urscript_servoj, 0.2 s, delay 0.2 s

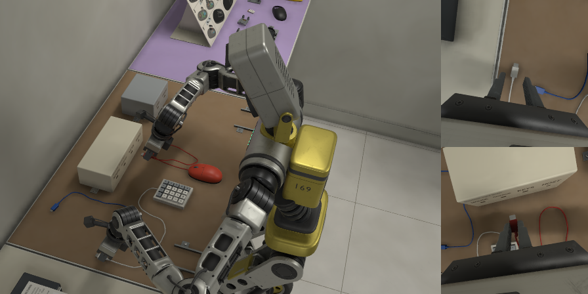R joints 78 18 -80 107 -120 97 -96, 442 -14 102, 36 0 -93, 1 -100 0, 15. L joints 33 74 -40 119 -118 74 -142, 428 340 47, 36 -1 -93, -4 -100 0, 38. Torso joints 360. Base. Camera -59 1112 1410, 16 -68 -72, -95 -30 7
servoj([1.3593, 0.3215, -1.4030, 1.8691, -2.1029, 1.6942, -1.6804]) # right
rq_move(221) # right
servoj([0.5759, 1.2923, -0.7060, 2.0688, -2.0521, 1.2887, -2.4841]) # left
rq_move(166) # left
set_torso([0.360])
set_base([0.000, 0.000, 0.0000])

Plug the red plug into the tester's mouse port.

servoj([1.3235, 0.0621, -1.4869, 1.5165, -2.1853, 1.5627, -1.7219]) # right
rq_move(254) # right
set_base([0.000, 0.000, 0.0001])
